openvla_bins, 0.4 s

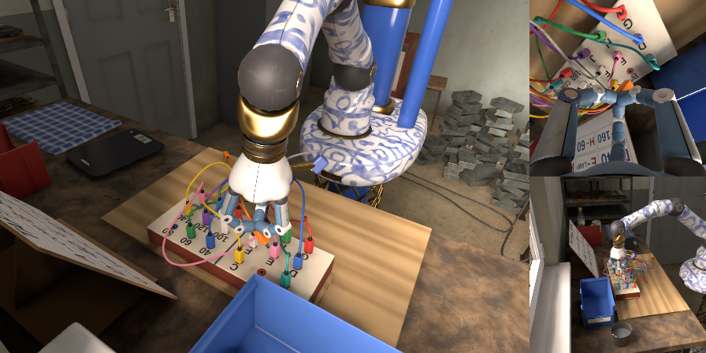R -14 82 548, -8 78 63, -20 60 -77, 1, tips 0 -9 133, 5 3 130, -8 6 133. Base. Camera 521, 3 -82 -58

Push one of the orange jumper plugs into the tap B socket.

126 148 141 141 120 140 0 128 128 128 128 128 128 128 128 128 128 128 128
